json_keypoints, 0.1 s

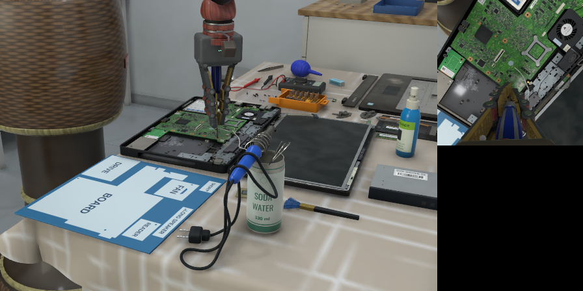R 440 -340 62, -1 0 -100, 96 27 -1, 11. Base. Camera 416 -1443 457, 2 92 -39, 100 -2 1
{"arm": {"points": [440.9, -340.1, 182.1, 425.3, -344.3, 62.2, 454.7, -335.9, 61.9]}, "base": [0.0, 0.0, 0.000]}

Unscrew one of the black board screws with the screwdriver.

{"arm": {"points": [441.8, -341.0, 182.2, 430.6, -343.8, 62.3, 451.2, -338.0, 62.2]}, "base": [0.0, -0.1, 0.000]}
